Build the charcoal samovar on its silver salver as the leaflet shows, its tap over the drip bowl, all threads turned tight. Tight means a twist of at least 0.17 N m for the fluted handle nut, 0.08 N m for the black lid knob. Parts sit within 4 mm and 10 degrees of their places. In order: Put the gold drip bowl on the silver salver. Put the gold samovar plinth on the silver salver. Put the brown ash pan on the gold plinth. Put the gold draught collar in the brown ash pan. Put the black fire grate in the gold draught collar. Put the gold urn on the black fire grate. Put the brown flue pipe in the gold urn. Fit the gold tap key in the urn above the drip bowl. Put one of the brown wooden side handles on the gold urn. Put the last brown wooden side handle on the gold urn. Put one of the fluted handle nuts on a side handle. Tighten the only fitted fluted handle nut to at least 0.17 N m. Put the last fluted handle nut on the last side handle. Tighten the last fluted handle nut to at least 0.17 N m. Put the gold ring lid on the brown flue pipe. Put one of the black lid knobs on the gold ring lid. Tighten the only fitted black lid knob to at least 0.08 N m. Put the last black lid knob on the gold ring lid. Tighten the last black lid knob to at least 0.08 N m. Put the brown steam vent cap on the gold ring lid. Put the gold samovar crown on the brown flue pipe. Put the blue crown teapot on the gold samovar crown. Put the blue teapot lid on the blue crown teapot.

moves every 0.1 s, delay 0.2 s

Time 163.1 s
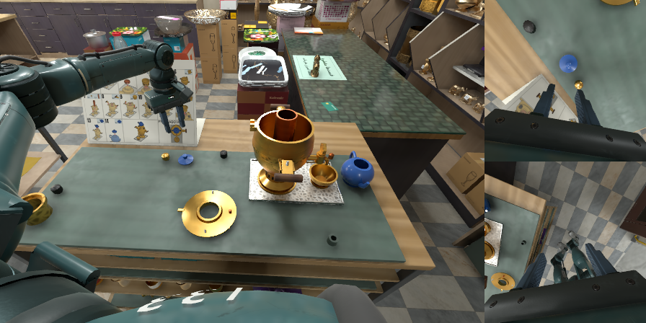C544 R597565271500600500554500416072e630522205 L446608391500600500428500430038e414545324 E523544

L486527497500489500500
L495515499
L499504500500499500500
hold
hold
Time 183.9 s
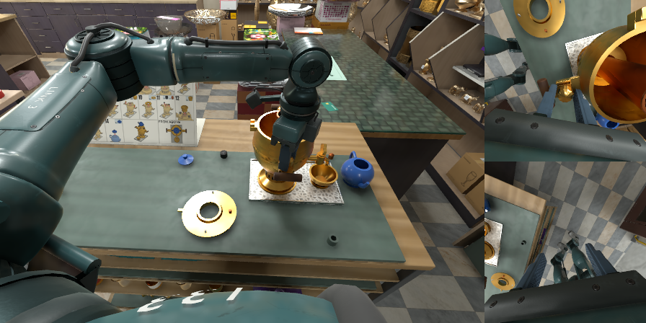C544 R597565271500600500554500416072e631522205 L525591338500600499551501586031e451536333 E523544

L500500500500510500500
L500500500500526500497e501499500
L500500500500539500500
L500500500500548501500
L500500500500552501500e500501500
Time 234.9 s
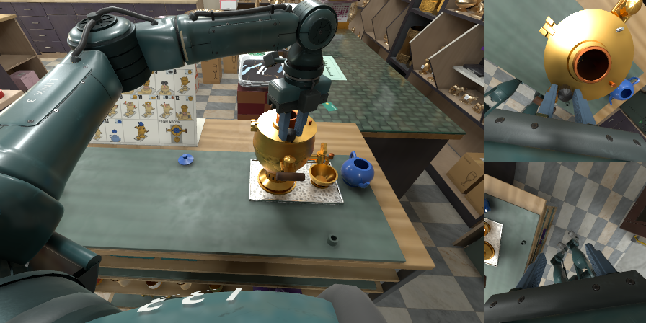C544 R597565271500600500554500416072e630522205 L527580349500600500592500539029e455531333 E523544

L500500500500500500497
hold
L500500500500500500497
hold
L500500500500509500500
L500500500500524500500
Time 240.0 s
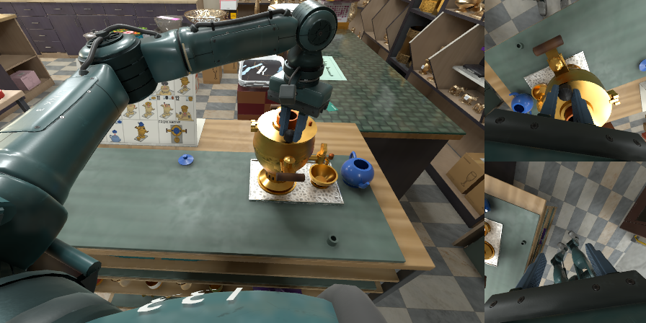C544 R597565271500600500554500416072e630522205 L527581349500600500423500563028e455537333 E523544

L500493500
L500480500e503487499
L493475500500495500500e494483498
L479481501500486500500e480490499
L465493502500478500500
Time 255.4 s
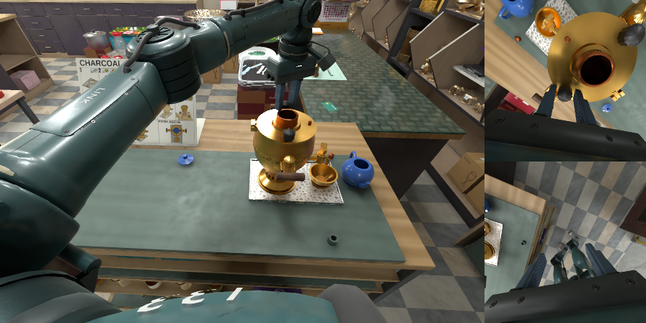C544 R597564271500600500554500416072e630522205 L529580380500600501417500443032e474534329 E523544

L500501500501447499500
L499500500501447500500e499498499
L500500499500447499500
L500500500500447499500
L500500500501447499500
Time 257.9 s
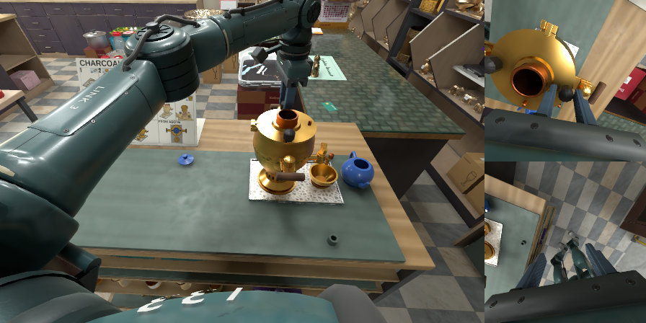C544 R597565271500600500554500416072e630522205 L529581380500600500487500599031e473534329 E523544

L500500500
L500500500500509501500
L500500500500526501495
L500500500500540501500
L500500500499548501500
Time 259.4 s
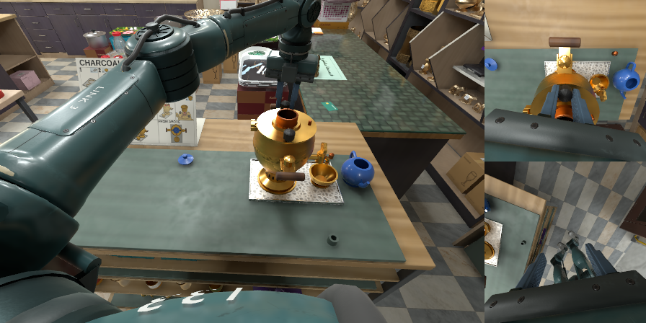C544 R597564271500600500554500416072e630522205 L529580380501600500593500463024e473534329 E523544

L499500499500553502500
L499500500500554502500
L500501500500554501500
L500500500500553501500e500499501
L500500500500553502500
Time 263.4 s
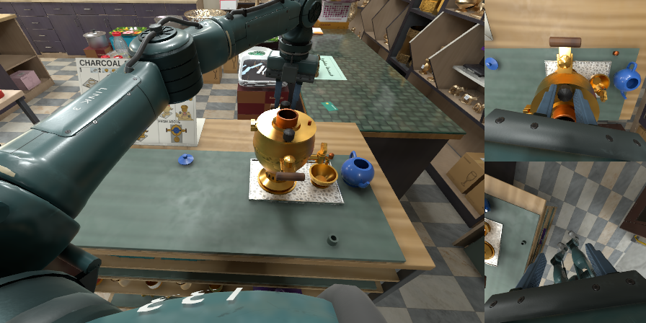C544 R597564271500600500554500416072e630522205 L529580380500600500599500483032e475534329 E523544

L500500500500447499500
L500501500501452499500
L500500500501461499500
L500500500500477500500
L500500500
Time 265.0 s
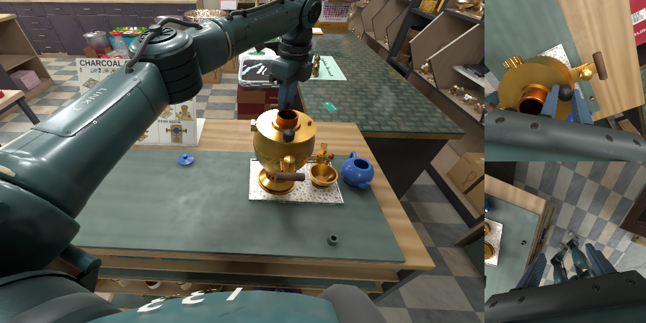C544 R597565271500600500554500416072e630522205 L529581380500600500569500572024e474534329 E523544

L500500500499553501500
L500500500499553502500
L500500500500553502500e501498499
L500500500499554501500
L499500500499554502500
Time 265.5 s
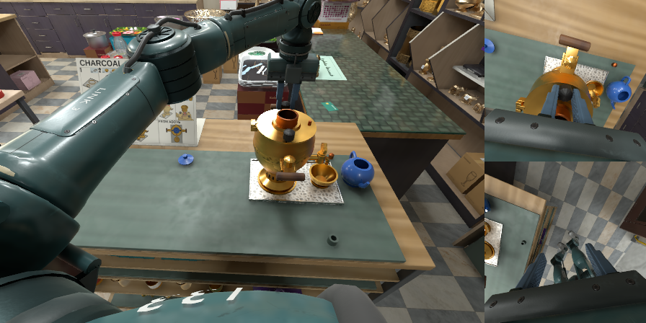C544 R597564271500600500554500416072e631522205 L529581380500600500599500486024e474534329 E523544

L500500500500554502500
L500500500500553501500
L500500500500553501500e498498500
L500500500500554502500
L500500500500554502500
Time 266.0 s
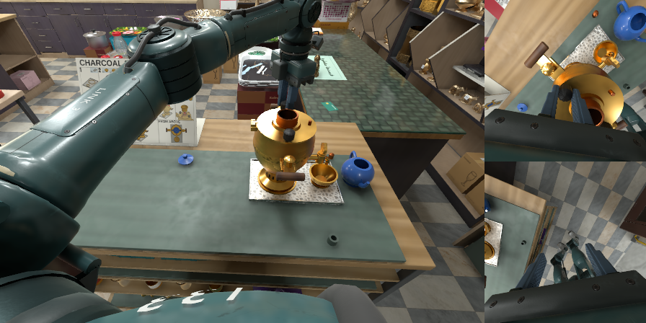C544 R597564271500600500554500416072e630522205 L529580380500600500539500408024e474534329 E523544

L500500500500554501500
L500500500500553501500
L500500500500553501500e501497501
L500500500499554501500
L500500500499554501500
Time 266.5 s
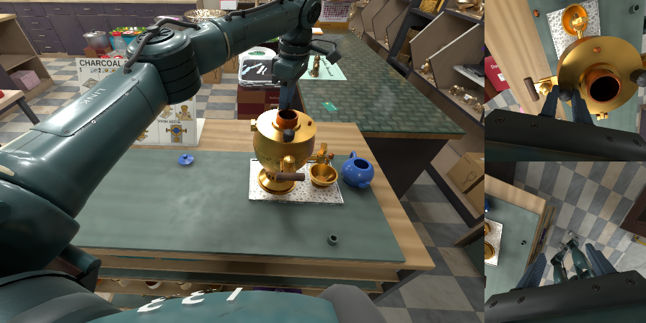C544 R597565271500600500554500416072e630522205 L529581380500600501442500419024e474535329 E523544

L500500500500554501500
L499500499500554501500
L499500499499553502500e500498499
L500500500499547502500
L500500500500539501500
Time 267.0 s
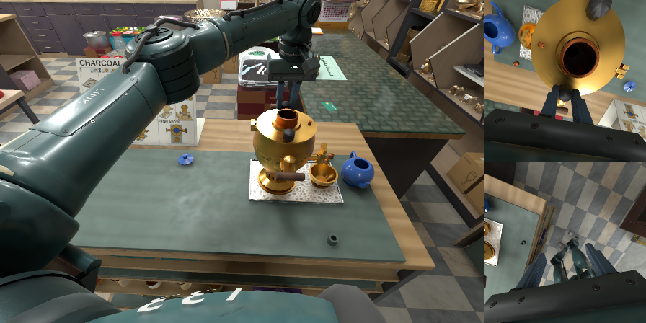C544 R597564271500600500554500416072e630522205 L529581380501600501400501508023e473535330 E523544

L500500500500523501500
hold
hold
hold
L499500500500483500510
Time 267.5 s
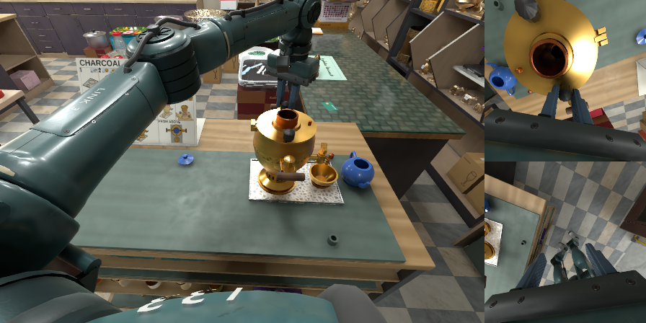C544 R597564271500600500554500416072e630522205 L529581380500600500421500561023e474534329 E523544

L499500500500465500509
L500500500501454500500
L501500500501449499500e500497500
L500500500501447499500
L499500500500446499500
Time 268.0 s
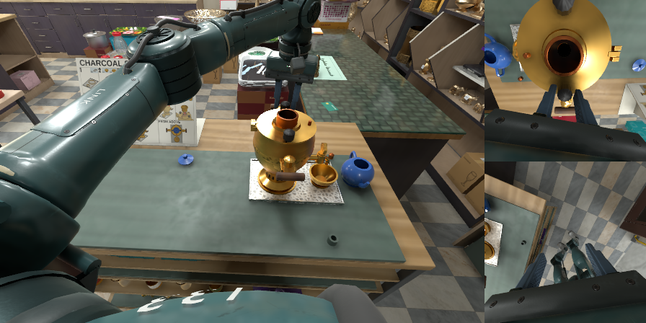C544 R597564271500600500554500416072e630522205 L529581380500600501402500520032e474535329 E523544

L500500500500447499500
L500500500501447499500
L500500499501446499500e499497501
L500500500500446499500
L500500500500447499500
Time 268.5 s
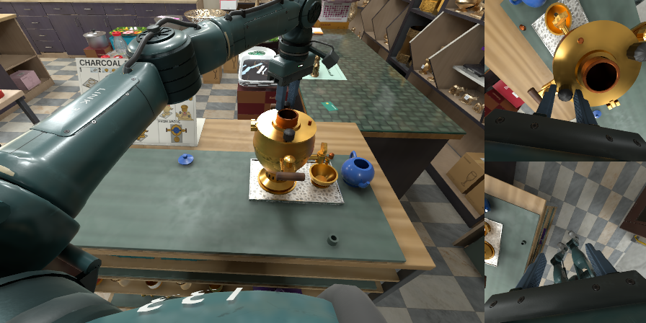C544 R597564271500600500554500416072e630522205 L529581380500600501431501428032e474535329 E523544

L500500500500446499500
L500500500501446499500
L500500500501446499500e499498500
L500500500500446499500
L500500500500446499500
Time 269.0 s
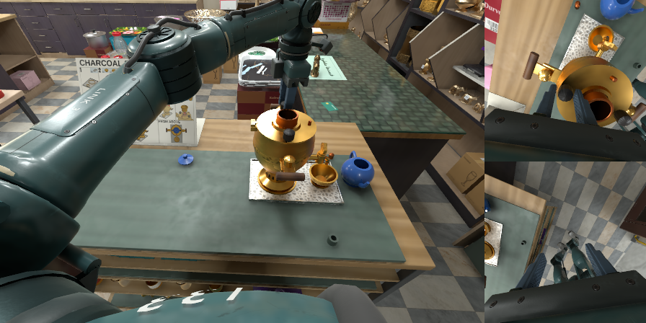C544 R597564271500600500554500416072e630522205 L529581380500600501527501404032e474535329 E523544

L500501499500447499500
L500500500500447499500e499498499
L500500500501446499500
L500499500501446499500
L500500500500446499500
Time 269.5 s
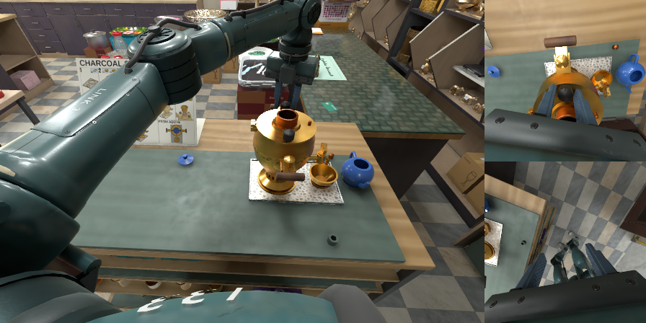C544 R597565271500600500554500416072e630522205 L529581380500600500596500472032e474534329 E523544

L500500500500447499500e501499500
L500500500501453499500
L500500500501461500500
L500500500500477500500
hold
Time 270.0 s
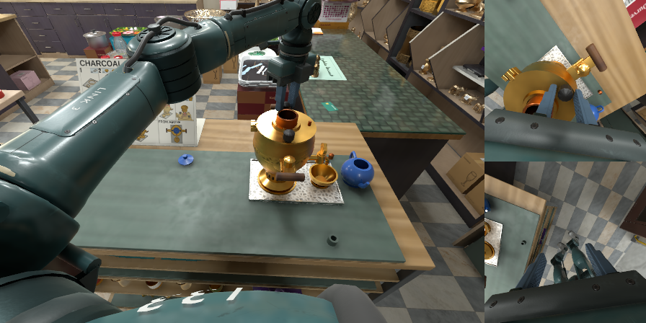C544 R597565271500600500554500416072e630522205 L529581380500600500576500565032e474534329 E523544

hold
hold
L500500500500500500497
hold
hold
L500500500500500500497
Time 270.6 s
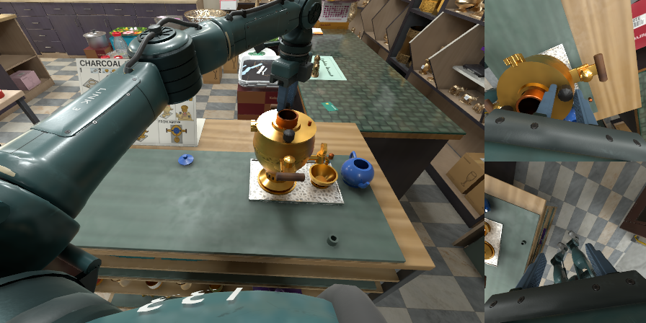C544 R597565271500600500554500416072e630522205 L529581380500600500561500579032e474534329 E523544

hold
L500500500500500500497
hold
L500500500500500500497
hold
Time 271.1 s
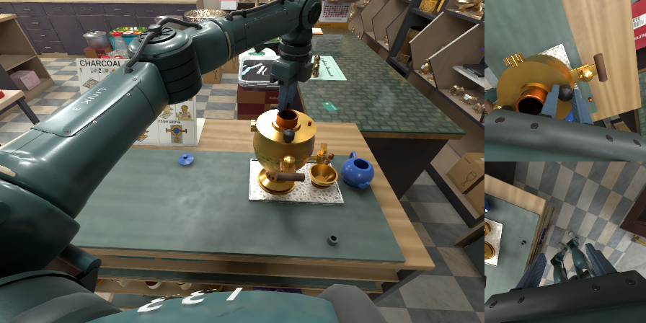C544 R597565271500600500554500416072e630522205 L529581380500600500561500579023e474534329 E523544

hold
L500500500500509500500
L500500500500525500500
L500500500499539500500e499497499
L500500500499548501500
L500500500500552501500
L500501500500553501500
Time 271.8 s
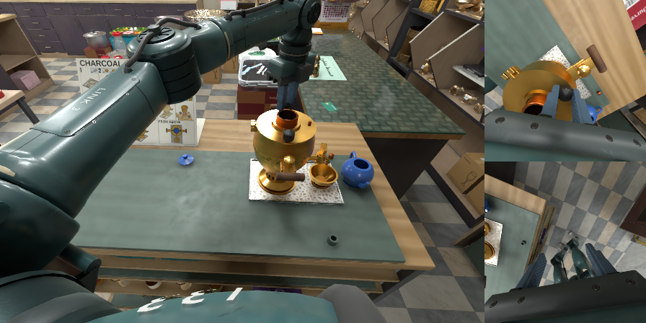C544 R597565271500600500554500416072e630522205 L529581380500600500584500554023e474534329 E523544

L499501500499553501500
L499500500499553502500
L500500500500553502500e501498499
L500501500500553501500
L500500500500553501500
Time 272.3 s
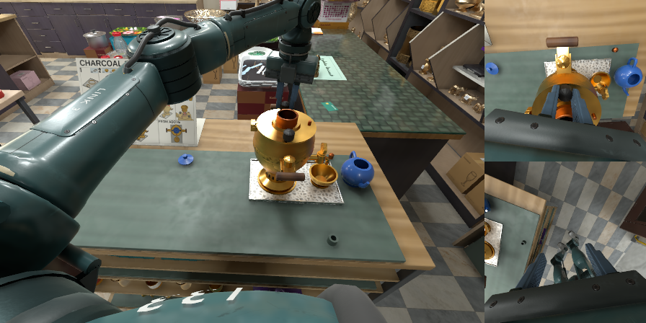C544 R597564271500600500554500416072e630522205 L529581380500600500591500458023e474535329 E523544

L500500500500553502500
L500500500500550502500
L500500500500546502500e500497499
L500500500500541501500
L500500500500534501500
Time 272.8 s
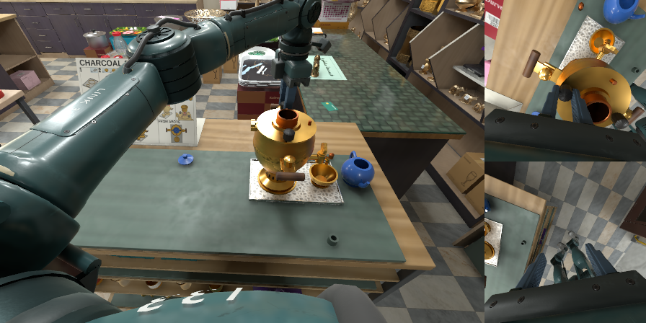C544 R597564271500600500554500416072e630522205 L529581380500600500514500401023e474535329 E523544

L500500500500529501500
L500500500500528501500
L500500500499528501500
L500500500499528501500
L500500500500528500500
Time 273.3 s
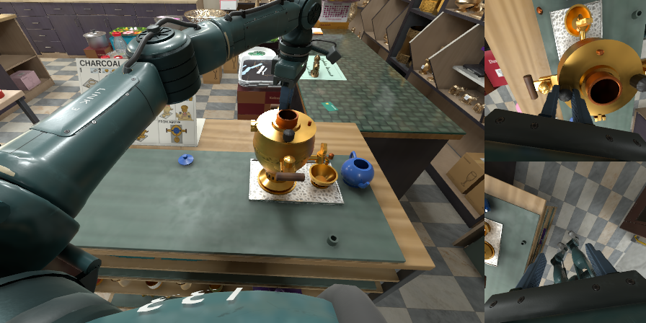C544 R597565271500600500554500416072e630522205 L529581380500600501451501413023e474534329 E523544

L500500500500528500500
L500500500500528501500e499498499
L500500499500529501508
L500500500500529500500
L500500500499527500500
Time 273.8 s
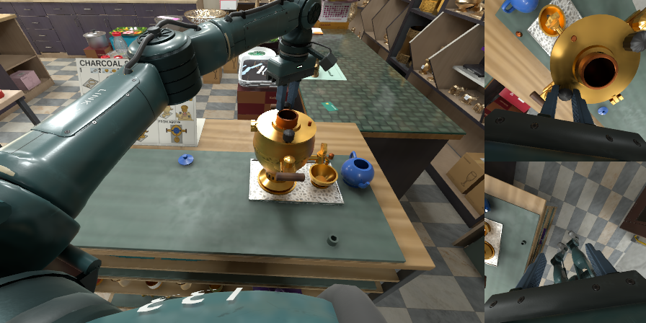C544 R597565271500600500554500416072e630522205 L529581380500600500414500450025e474534329 E523544

L500500500499520501500
L500500499500510501500
hold
hold
L500500499500500500510
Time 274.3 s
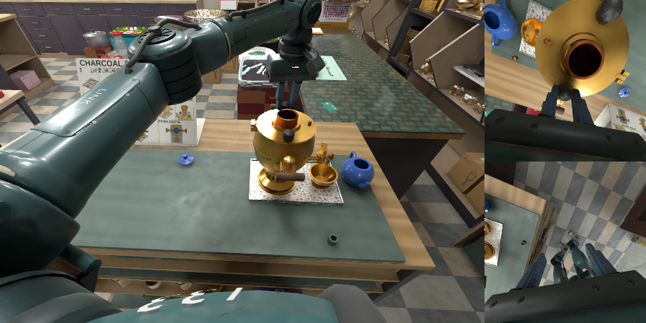C544 R597565271500600500554500416072e630522205 L529581380500600501401500488024e474535329 E523544

L500500499500500500508
hold
hold
L499498501
L500487500
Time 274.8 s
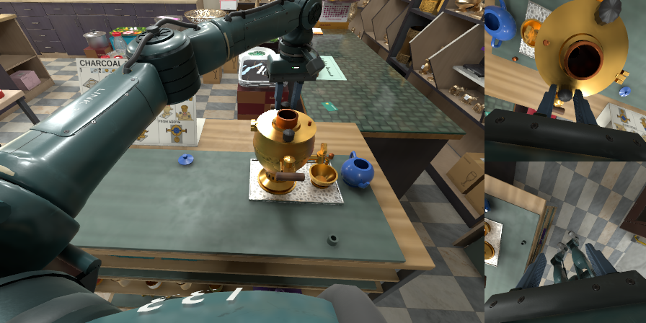C544 R597565271500600500554500416072e630522205 L529581380500600501401500488032e473535330 E523544

L499475498
L491472492e485484502
L480478485e464488507
L470488477e448496509
L464497471e442501507
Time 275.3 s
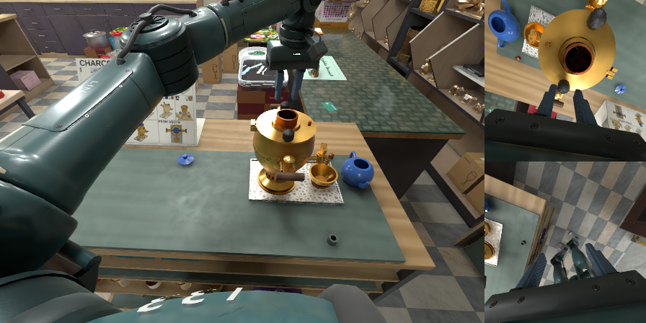C544 R597565271500600500554500416072e630522205 L527572378500600501401500488032e471530330 E523544

L461501468e444502503
L461501467
L460501466498500499500
L459502466
L459502467
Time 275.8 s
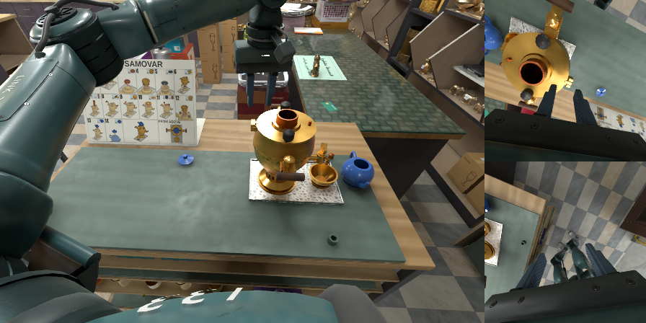C544 R597565271500600500554500416072e630522205 L508569363500600502401500488032e441530332 E523544

L460501467e456503485
L460501466e457503482
L460501466e458503479
L460501467
L461501468
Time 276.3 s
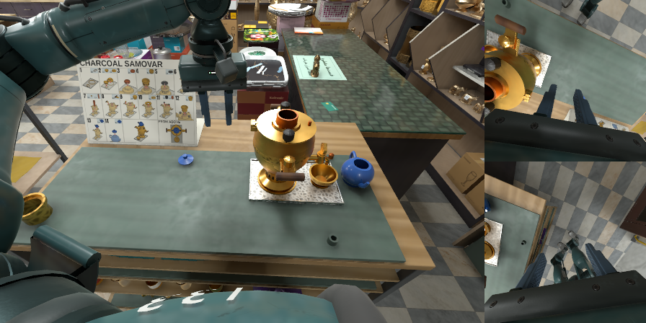C544 R597565271500600500554500416072e630522205 L486570344500600501401500488032e415533324 E523544

L467501473
L474501479
L486501488
L496500496
L500500500
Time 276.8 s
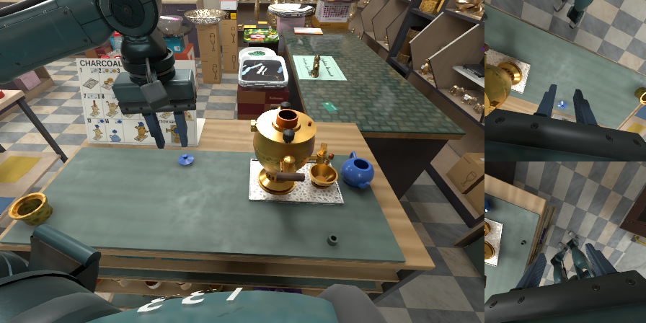C544 R597565271500600500554500416072e631522205 L467570328500600501401500488032e397536311 E523544

hold
hold
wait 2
L500501501
hold
hold
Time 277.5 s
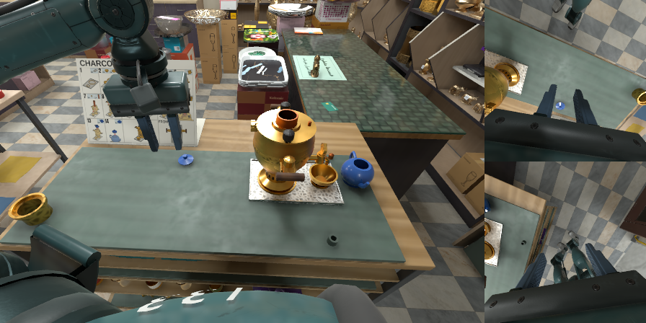C544 R597565271500600500554500416072e630522205 L466571327500600500401500488032e396536310 E523544

hold
B500500502
B500500510
B500500522
L499500500 B500500535
B500500546
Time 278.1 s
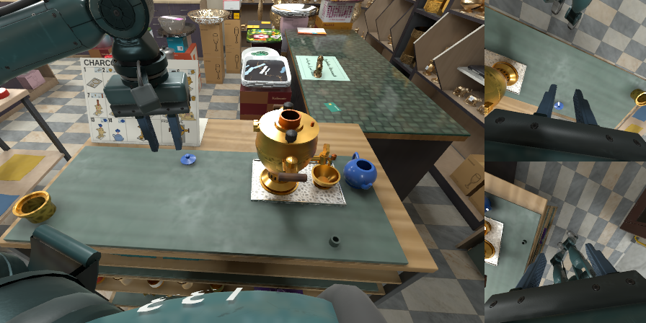C544 R597565271500600500554500416072e630522204 L465571327500600500401500488032e396536311 E523544

B500500555
B500500562
B500500569
B499500573
B499500575
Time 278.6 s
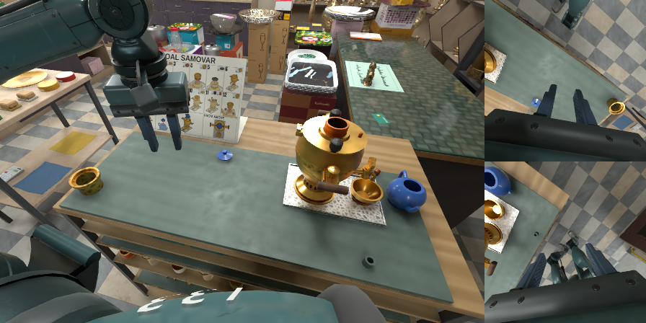C544 R597565271500600500554500416072e630522201 L465571327500600500401500488032e398536313 E523544

B500500574
B500500572
B500500568
B500500562
B500499554
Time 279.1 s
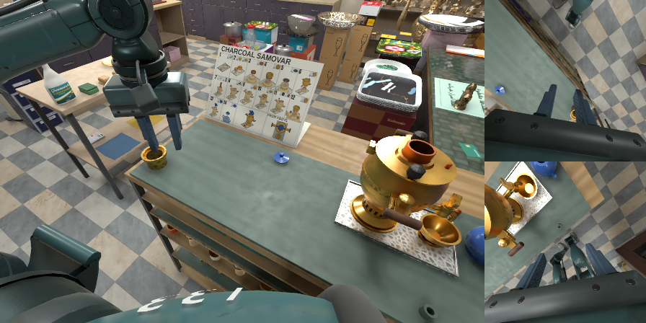C544 R597565271500600500554500416072e630522201 L465571327500600500401500488032e398536313 E523544

B500499544
B500500532
B500500521
hold
hold
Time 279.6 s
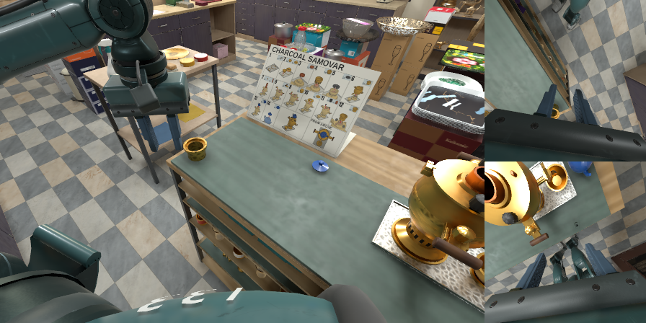C544 R597565271500600500554500416072e630522204 L465571327500600500401500488032e396536311 E523544

hold
hold
hold
hold
hold
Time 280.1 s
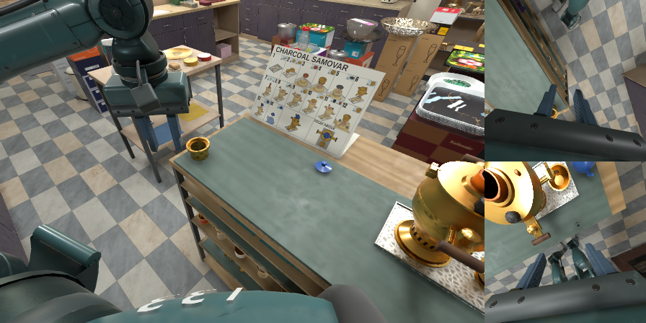C544 R597565271500600500554500416072e630522205 L465571327500600500401500488032e395536310 E523544

E493500
E471500
E439500
E409500
E392500
E394500
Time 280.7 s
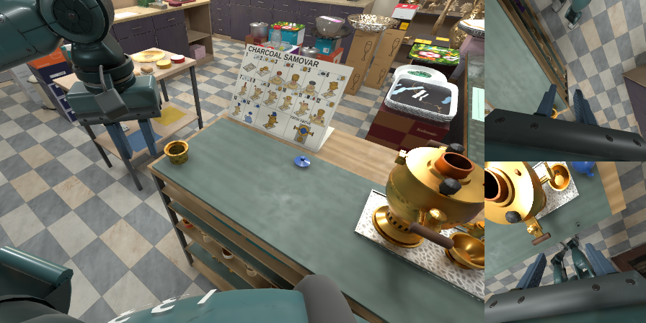C544 R589565286500600500566500425072e633522225 L450571320500600500404500473032e384536293 E514544

E415500
E448500
hold
hold
hold
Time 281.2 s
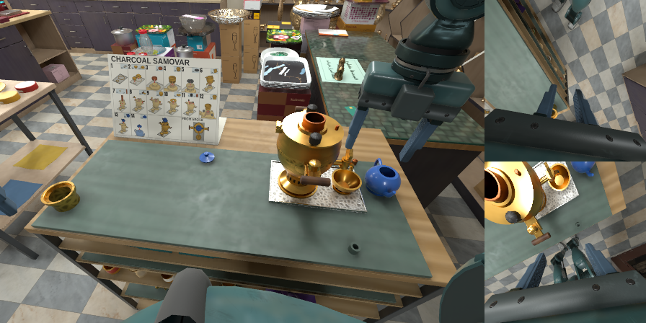C544 R554565319500600500593500463072e620522285 L415571288500600500426500433032e368536233 E488544

hold
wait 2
R507507512500506500460
R515514525500511500460
R521518535500515500463
R523521540500518500500
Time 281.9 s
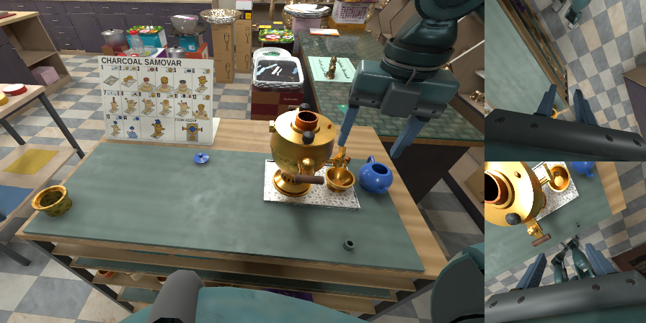C544 R553566322500600500592500461068e619523287 L414571286500600500427500431032e368536231 E487544

R524522542500519500500
R525522542501519499500
R525522542501519499500e493500510
R525522542501519500500e490497513
R524521542501519500500e488500516
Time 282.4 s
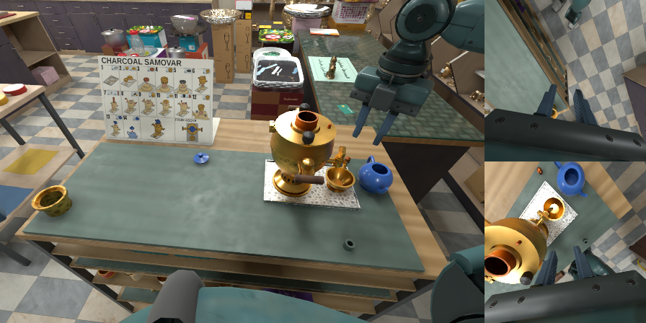C544 R566577344500600499574500433031e618527290 L414571286500600500427500431032e368536231 E487544

R524522543500519500500
R524522543500519500500
R524523541501518499500
R521527538501516499500
R519531534501515500500
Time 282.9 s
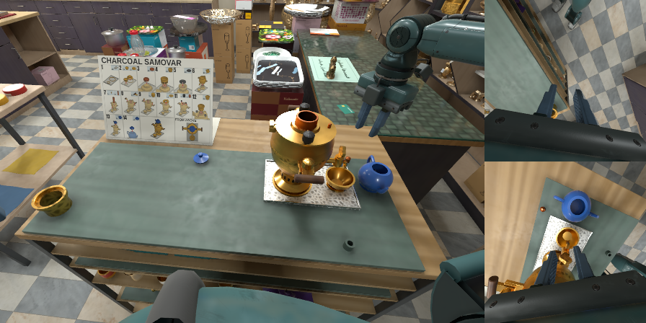C544 R579589367499600499545499411031e611527299 L414571286500600500427500431032e368536231 E487544

R515536528501513500500
R512540523501510500500
R507542516501506500500e480521515
R504543510501504500500
R502537505
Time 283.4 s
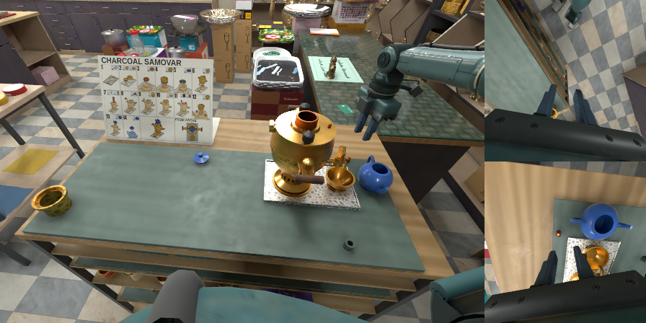C544 R589607384500600499521499402031e599537311 L414571286500600500427500431032e368536231 E487544

R501530502
R499517501
hold
hold
hold
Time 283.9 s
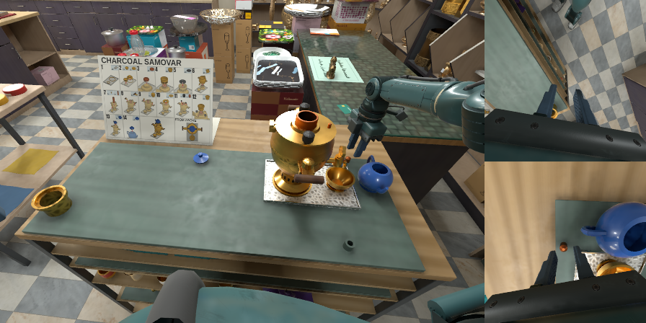C544 R590625387500600499517500401031e592547315 L414570286500600500427500431032e368536231 E487544

R499510501500500499500
R498519502
R497523502
R499521501
R500512500
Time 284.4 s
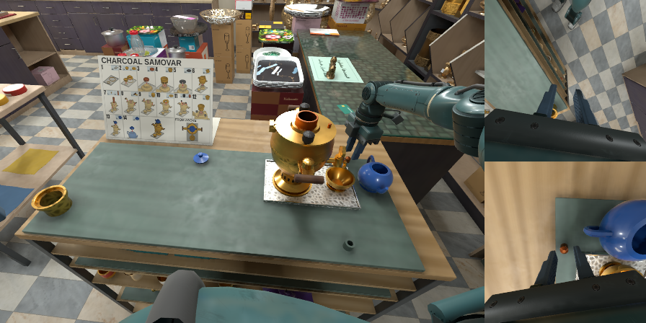C544 R590630387500600500517500401031e590549316 L414570286500600500427500431032e368536231 E487544

hold
R500500500
hold
R500500500500500500470
hold
hold
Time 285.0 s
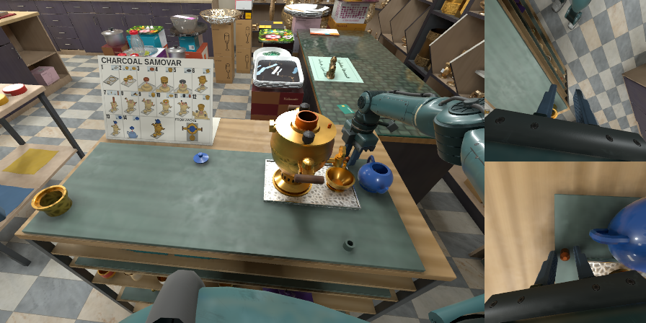C544 R590635387500600500517500401031e588554317 L414571286500600500427500431032e368536231 E487544

hold
R500498500
R500487500
R500474500
R499464499e513474495
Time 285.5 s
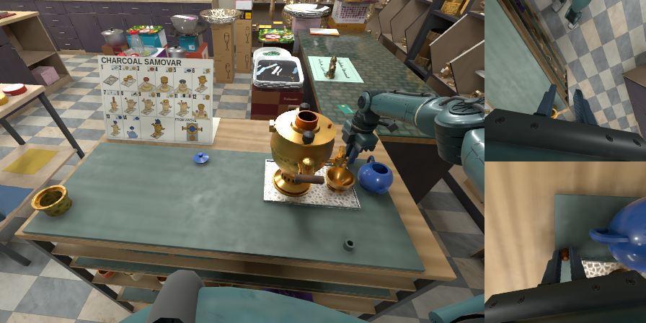C544 R590635387500600500517500401016e588553317 L414571286500600500427500431032e368536231 E487544

R497460498e513471495
R494459496500499500500
R491459494
R487460491500498500500
R483461488
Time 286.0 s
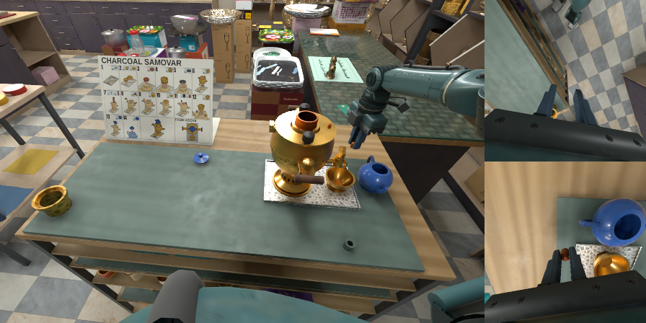C544 R588616386501600500518500402016e595540314 L414571286500600500427500431032e368536231 E487544

R479463485499497500500e509478490
R475464483499496501500e507479491
R472467481499496501500e507483491
R470469480500496500500e505484492
R469469479500496500500e503484493
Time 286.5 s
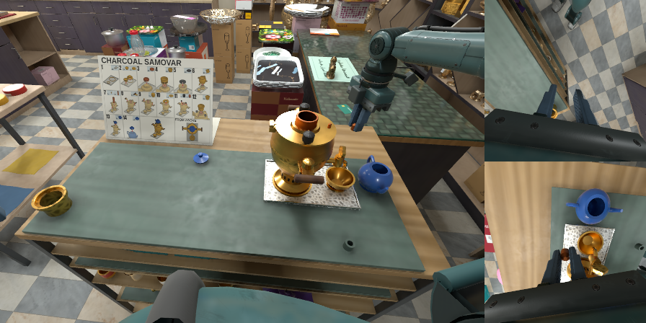C544 R578594379500600500523500403016e601528308 L414571286500600500427500431032e368536231 E487544

R468469478499496500500
R468470479499495500500
R470472480500495500500
R477483484
R485496490499498501500
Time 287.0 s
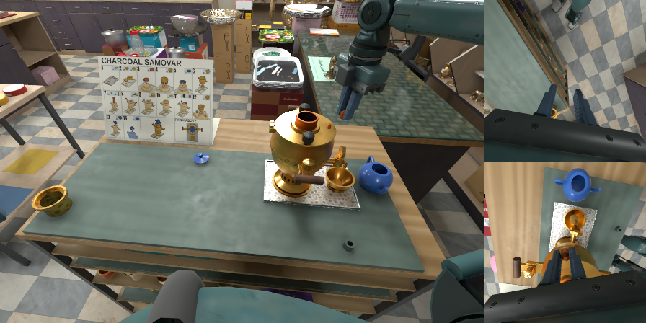C544 R561577367501600500531500405016e603520305 L414571286500600500427500431032e368536231 E487544

R493501496
R498501499500500500500
hold
hold
R498507498
